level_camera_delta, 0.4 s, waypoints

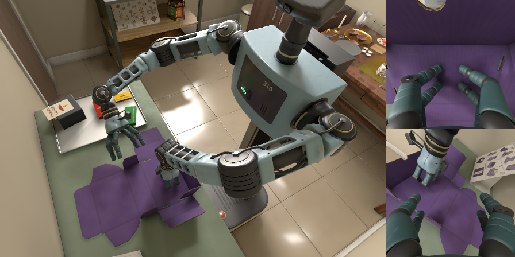R -190 771 453, 46 57 -68, -52 -45 -73, 107, tips 18 -62 131, 19 61 131, -19 61 131, -19 -61 131. L -39 905 400, 0 100 0, 44 0 -90, 28, tips 19 22 131, 19 -22 131, -19 -23 131, -19 23 131. Base. Camera 1723, 5 81 59, 100 -7 0

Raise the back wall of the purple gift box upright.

R498521502513542441501t500500500i500500500m500500500r500500501 L500511500500500501513t500503501i500490501m500494502r500503501 B500500500
